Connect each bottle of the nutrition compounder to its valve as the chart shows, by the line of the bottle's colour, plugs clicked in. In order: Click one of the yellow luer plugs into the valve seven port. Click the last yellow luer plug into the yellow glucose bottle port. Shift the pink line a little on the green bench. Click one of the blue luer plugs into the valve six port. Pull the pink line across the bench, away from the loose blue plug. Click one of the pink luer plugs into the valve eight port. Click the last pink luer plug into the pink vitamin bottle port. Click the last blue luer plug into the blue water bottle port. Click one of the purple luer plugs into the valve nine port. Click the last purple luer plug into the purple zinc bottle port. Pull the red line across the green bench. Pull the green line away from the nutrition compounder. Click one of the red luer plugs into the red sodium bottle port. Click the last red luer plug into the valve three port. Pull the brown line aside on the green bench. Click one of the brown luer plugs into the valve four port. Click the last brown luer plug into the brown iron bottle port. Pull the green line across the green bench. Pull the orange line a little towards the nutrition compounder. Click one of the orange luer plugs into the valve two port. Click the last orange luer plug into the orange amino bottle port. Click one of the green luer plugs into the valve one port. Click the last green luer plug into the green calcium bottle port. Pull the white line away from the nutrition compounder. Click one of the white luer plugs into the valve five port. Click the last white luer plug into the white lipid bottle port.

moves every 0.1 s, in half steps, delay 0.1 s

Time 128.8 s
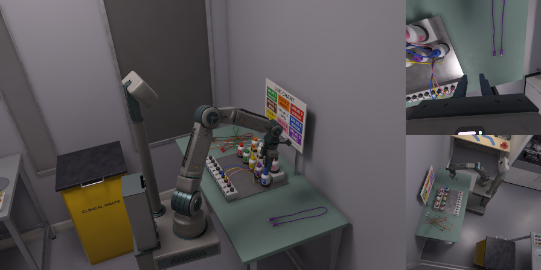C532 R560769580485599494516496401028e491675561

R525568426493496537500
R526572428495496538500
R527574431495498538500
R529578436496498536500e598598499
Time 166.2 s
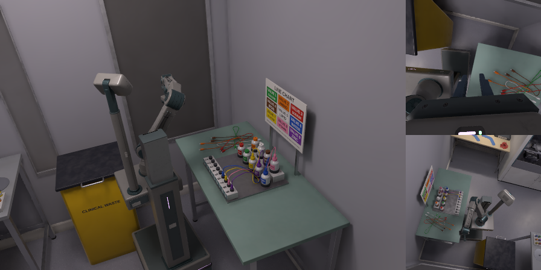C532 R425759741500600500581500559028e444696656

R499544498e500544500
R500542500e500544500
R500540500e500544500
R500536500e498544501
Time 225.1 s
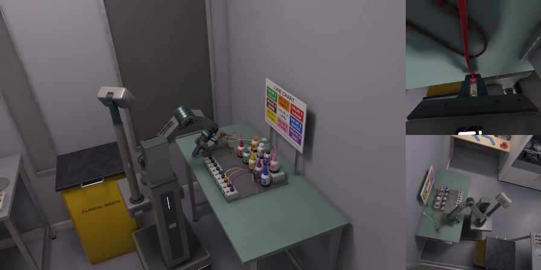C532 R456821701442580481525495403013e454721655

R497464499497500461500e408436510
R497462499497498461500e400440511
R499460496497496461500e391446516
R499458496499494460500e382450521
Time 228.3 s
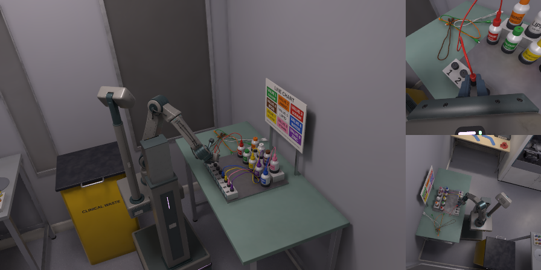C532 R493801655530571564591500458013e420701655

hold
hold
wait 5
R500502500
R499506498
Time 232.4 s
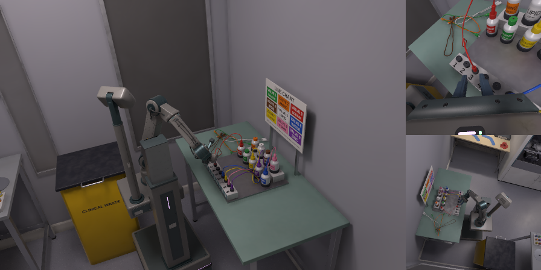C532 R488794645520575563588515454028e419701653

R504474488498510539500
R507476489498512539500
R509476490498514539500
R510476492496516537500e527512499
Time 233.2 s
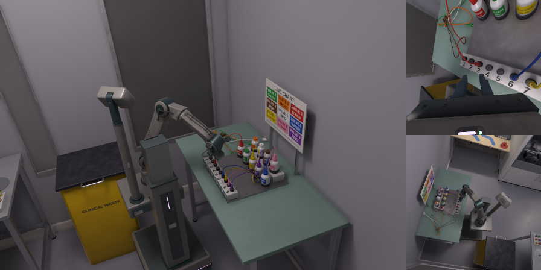C532 R492783642489580559554555436028e431705655

R519482506494522534500
R518484511492524532500
R520486514492524532500
R521484518493526530500
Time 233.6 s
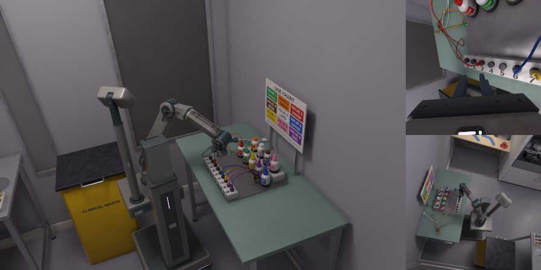C532 R496780644480579557528561426028e437708657

R522486522493526528500
R522488526493528528500
R521490531492530526500
R520492535492530526500
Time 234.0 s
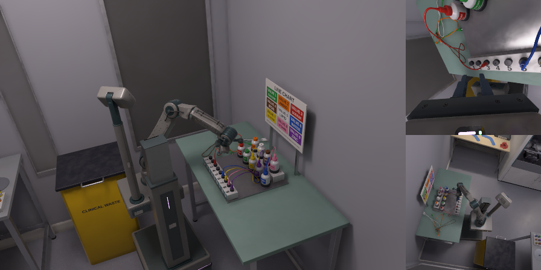C532 R500777648476578558503560420028e441710659

R520492542491532524500
R520494546493532522500
R517494551493534522500
R514496554494534521500
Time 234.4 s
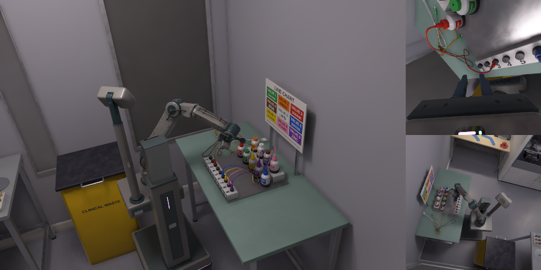C532 R505776657476577559475554419028e442712663

R514498561494536519500
R513500563495536516500
R510502568495538516500
R508504573497538516500
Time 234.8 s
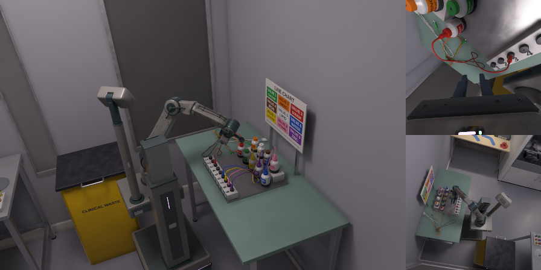C532 R508776670481577561449545427028e440711668

R505506577496538514500
R502508580498538513500
R500510582498538513500
R497514585501538515500
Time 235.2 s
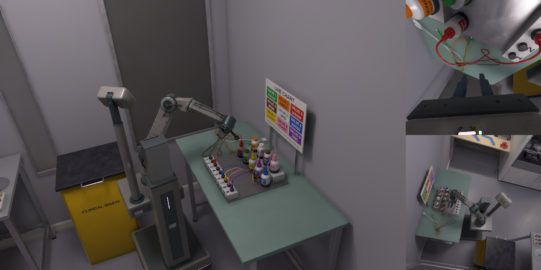C532 R509777686490577564426537444028e434708673

R496516588500538513500
R495518590502538512500
R492520594504538511500
R490526594504538513500
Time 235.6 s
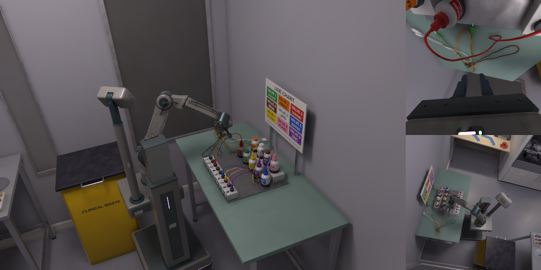C532 R508781707502575566409529470028e425705678

R488528595504538513500
R487532593504538513500
R485536594506538513500
R485540594506538513500
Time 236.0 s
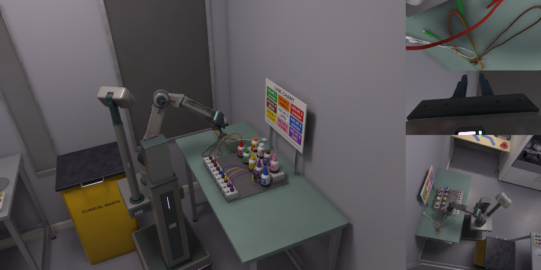C532 R506787724511574567402521493028e421704681

R485544592506538513500
R485548587507538515500
R485554581510536516500
R489558567510534516500
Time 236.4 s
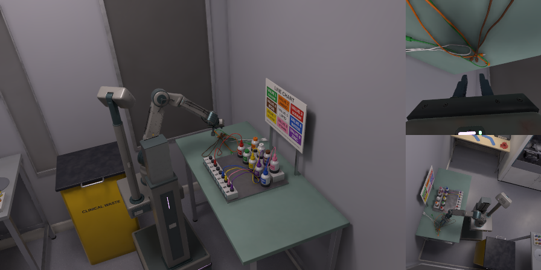C532 R503796743522572566403510521028e418705688

R491558549507530515500
R495552529506522511500
R498546511
R501534502
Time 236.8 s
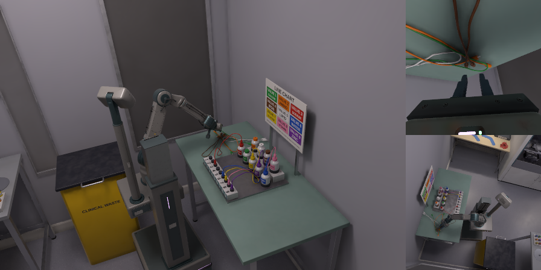C532 R502808752528570565408500539028e420708695

R500524500
R500512500
hold
hold
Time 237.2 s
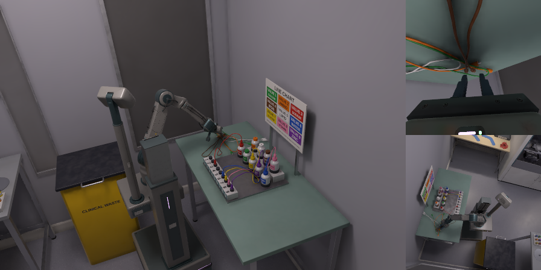C532 R502812753528570565408500539028e423710698

R500500500
hold
R498490494499500498496
R496470487500500494500
R489466461498502494500
R479484425494502496500
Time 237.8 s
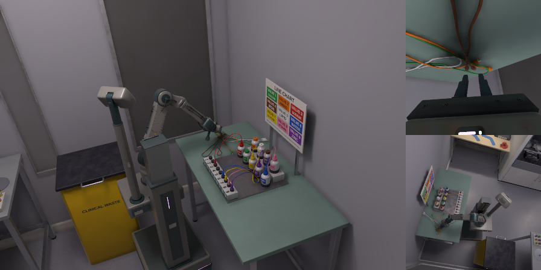C532 R501809751530570565408503539024e421709696

R473500408496506499500
R472504417502510506500
R477508444505510509500
R489518474
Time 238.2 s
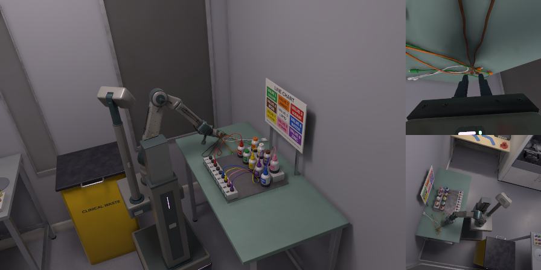C532 R495808733532570563411501545024e416703685

R497522492
R500520500
hold
R500504500
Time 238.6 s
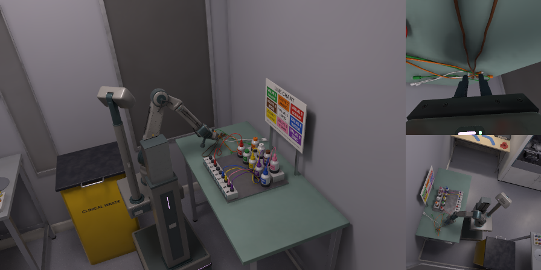C532 R495812732532571563411500545024e418704687

hold
hold
hold
R508514518
R518530534
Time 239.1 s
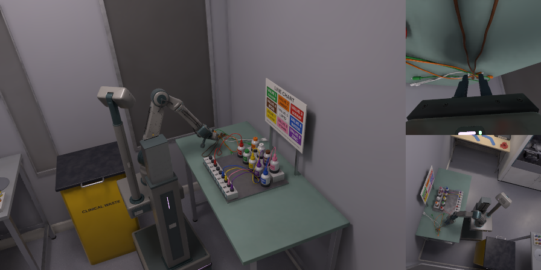C532 R495812732532571563411500545024e418705687

R522540545
R520538540
R512532523
R505528509
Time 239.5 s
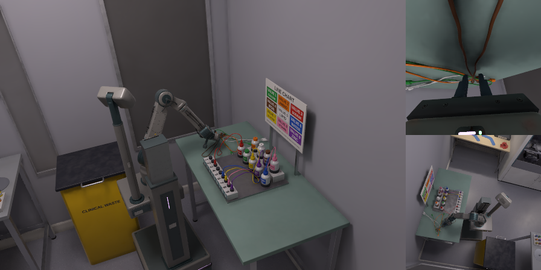C532 R499819740532571563411500545024e424710696

R502522499
R500518500
R500510500
hold
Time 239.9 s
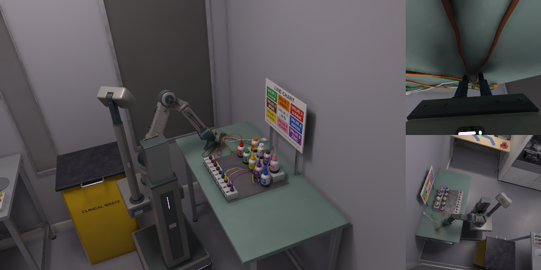C532 R500824741532570564411500545024e427713700

hold
R500504500498502501477
R500502500
R495500504
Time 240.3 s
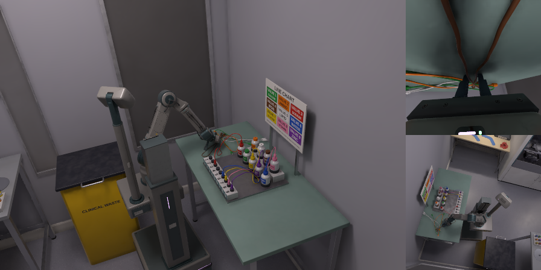C532 R500824740533570563411501546007e427713699

hold
hold
hold
hold
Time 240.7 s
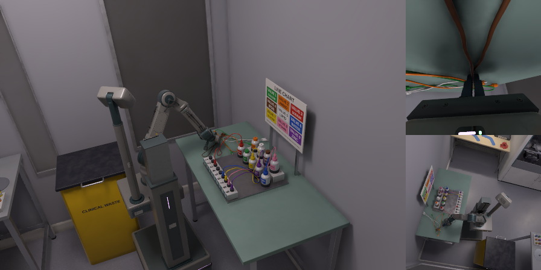C532 R499824741533571563411501546004e426712699

hold
R501482504500496500500
R502460506500492500500
R501434508500488500500
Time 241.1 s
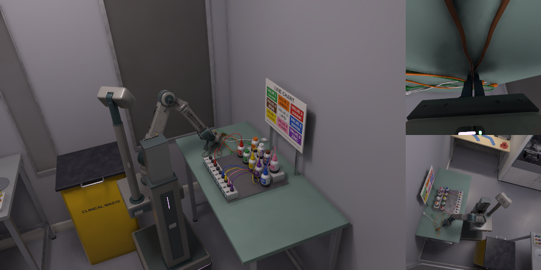C532 R499823741532571563411500545004e426712699

R499418509501486502500
R492408507501484502500
R482410504502484499500
R457430504502482499500
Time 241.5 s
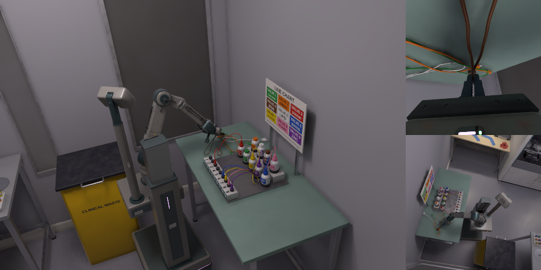C532 R499807743525571566407500536004e420706691

R434456505500482500500
R430480507500484500500
R441492505500488500500
R465500503
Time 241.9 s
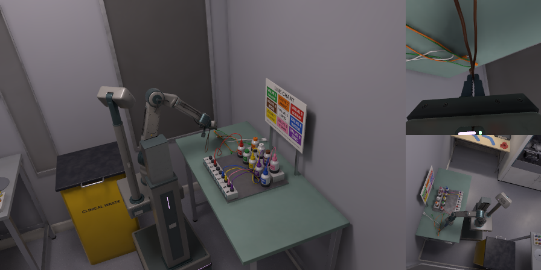C532 R488796744518570569403500525004e411701681

hold
hold
hold
hold
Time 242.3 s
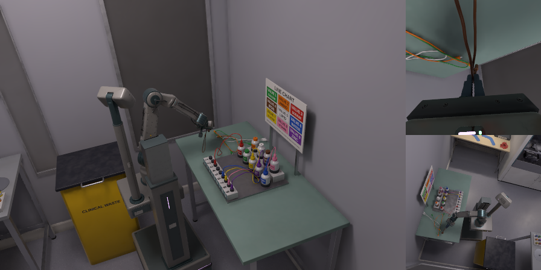C532 R483796744516571569403500522004e409700679

hold
hold
hold
hold
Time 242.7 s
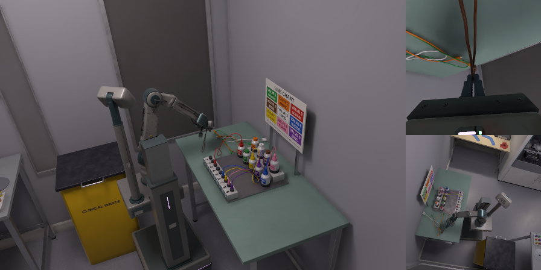C532 R483796744516571569403500522004e409700679

hold
hold
hold
R478500499500498500500
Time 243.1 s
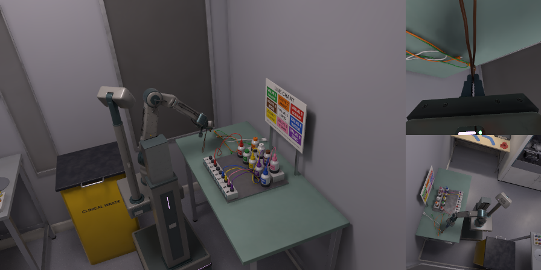C532 R483796744516571569403500522004e409700679

R454502496500496500500
R431512490500492500500
R423526484500490500500
R438552479501488502500
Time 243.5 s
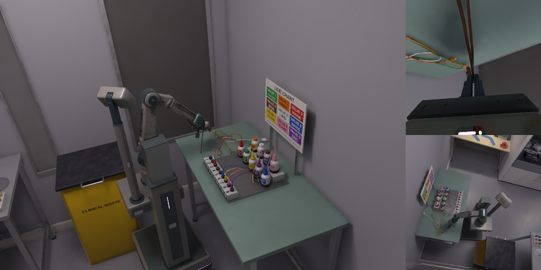C532 R475797743514571569402500520004e406699675

R463574472501488502500
R497590472500490500500
R519590475500490500500
R525576481500492500500
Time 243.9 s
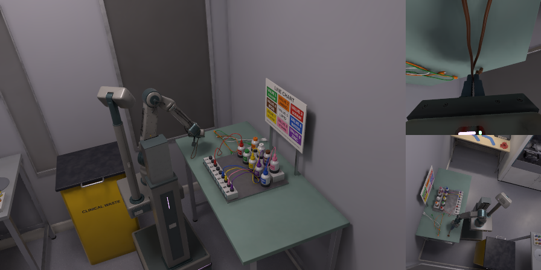C532 R468813737508570571401500511004e414703685

R525558485500494500500
R514532491
hold
hold
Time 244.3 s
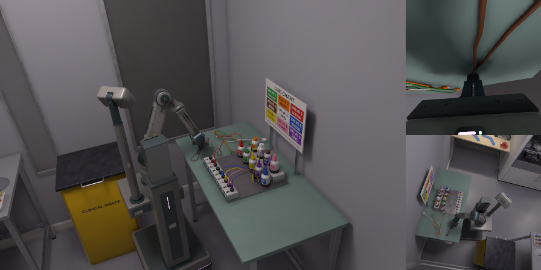C532 R472824735505570571400500507004e422708692

hold
hold
R500500500500498500524
hold
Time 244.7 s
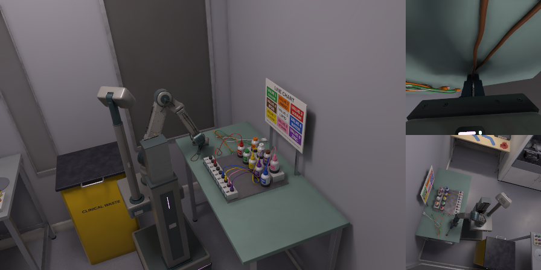C532 R472824735505570571400500507004e422708692

hold
hold
R499498498
R499490492
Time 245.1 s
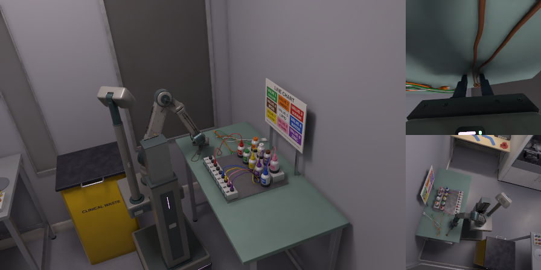C532 R472824735505570571400500506028e422708692

R497478480
R498464463
R499452460501500502497
R503442484501494504500
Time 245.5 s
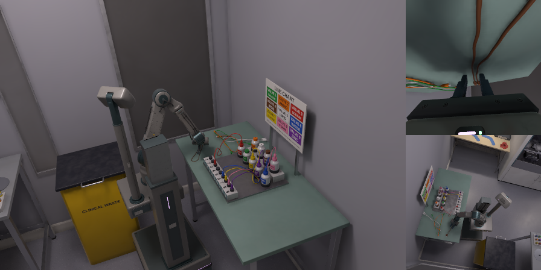C532 R471820731505570571400500507028e419705687

R506440519502486506500
R508448554506484504500
R506460574508488504500
R501476584507494502500
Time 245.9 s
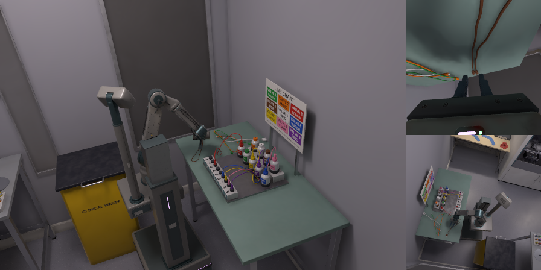C532 R472808733498569572400497500025e415702682

R499492583503500497500
R497506573496504495500
R497516554490506495500
R500526530492504494500
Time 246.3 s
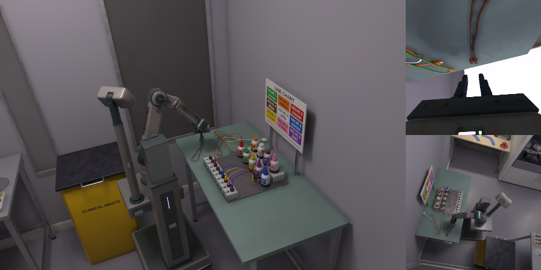C532 R472805749497568573400498498025e414704687

R499532509497502497500
R500528500
R500518500
R500508500
